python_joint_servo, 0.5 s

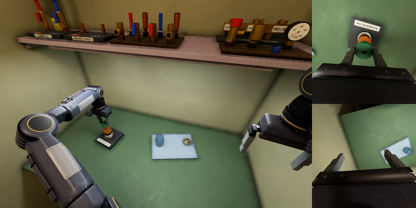R joints -37 4 -9 85 -17 100 27, 356 -164 416, 0 0 -100, 0 100 0, 110. L joints 68 42 58 67 -54 82 -10, 445 567 161, 0 0 -100, -9 100 0, 48. Torso joints 514. Base. Camera 51 37 742, 73 33 -60, 41 -91 0
right.servo_j([-0.653, 0.073, -0.159, 1.491, -0.300, 1.742, 0.468])
right.gripper.move(0.110)
left.servo_j([1.188, 0.735, 1.009, 1.172, -0.946, 1.431, -0.174])
left.gripper.move(0.048)
torso.move(0.514)
base.move(0.000, 0.000, 0.000)

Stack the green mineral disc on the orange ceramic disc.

left.servo_j([1.193, 0.759, 0.989, 1.193, -0.958, 1.388, -0.165])
left.gripper.move(0.045)
